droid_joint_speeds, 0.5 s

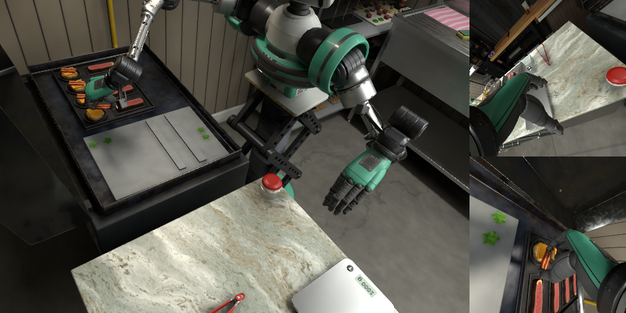R joints 108 26 -123 75 70 -79 77, 607 -245 62, -20 -30 -93, 85 -52 -2, 29, tips 15 16 125, 15 76 126, 6 44 67, -10 41 60, -22 41 54. L joints -7 48 58 122 68 -106 -5, 322 495 194, 0 0 -100, -100 0 0, 96, tips 15 12 123, 21 -106 124, 4 -106 125, -13 -107 122, -28 -104 102. Torso joints 301. Base. Camera 943 668 848, -52 -46 -72, -76 64 14

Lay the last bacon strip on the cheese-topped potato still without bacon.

[-0.07, -0.11, -0.05, -0.27, 0.05, 0.01, -0.09, 0.86, 0.000, 0.000, 0.000, 0.000, 0.000, 0.000, 0.000, 0.000, 0.000, 0.000, 0.000, 0.000, 0.000, 0.000, 0.000, 0.00, 0.00, 0.00, 0.00, 0.00, 0.00, 0.00, 0.00, 0.000, 0.000, 0.000, 0.000, 0.000, 0.000, 0.000, 0.000, 0.000, 0.000, 0.000, 0.000, 0.000, 0.000, 0.000, 0.001, 0.000, 0.000, 0.000]
